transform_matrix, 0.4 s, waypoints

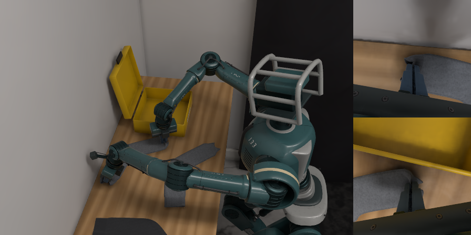R 502 -158 24, 7 -17 -98, -90 -43 1, 3. L 691 94 23, 38 -5 -92, -14 -99 -1, 2. Base. Camera 182 1123 1355, 14 -73 -67, -99 -17 -3
right matrix: 0.426 -0.902 0.074 0.502 -0.886 -0.432 -0.168 -0.158 0.183 0.006 -0.983 0.024; gripper: 0.003
left matrix: 0.913 -0.141 0.382 0.691 -0.134 -0.990 -0.046 0.094 0.384 -0.010 -0.923 0.023; gripper: 0.002
base: 0.000 0.000 0.000

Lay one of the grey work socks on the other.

right matrix: 0.496 -0.867 0.055 0.442 -0.858 -0.499 -0.122 -0.152 0.133 0.013 -0.991 0.097; gripper: 0.004
left matrix: 0.960 -0.060 0.274 0.604 -0.055 -0.998 -0.026 0.111 0.275 0.010 -0.961 0.097; gripper: 0.000
